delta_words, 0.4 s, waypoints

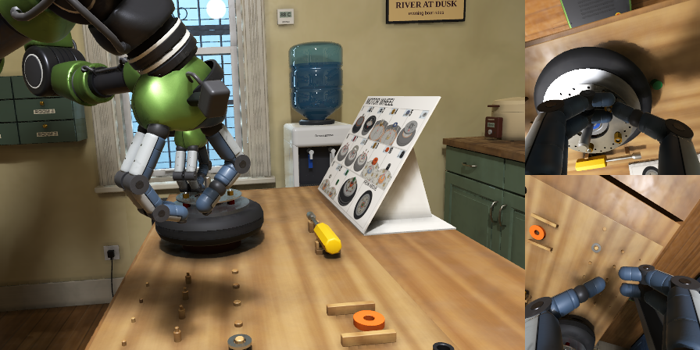R -76 115 414, 0 100 0, -81 0 -59, 16, tips 0 -17 130, 12 16 131, -12 16 131. L -134 179 819, 0 100 0, 24 0 97, 0, tips 0 8 128, 12 -6 130, -12 -6 129. Base. Camera 284, -1 18 98, 100 4 0

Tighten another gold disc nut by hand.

R right 0 open 1t500501500i500500500m500500500 L right 2 down 1 near 2 cw 58t500495498i500504498m500503499 B500500500
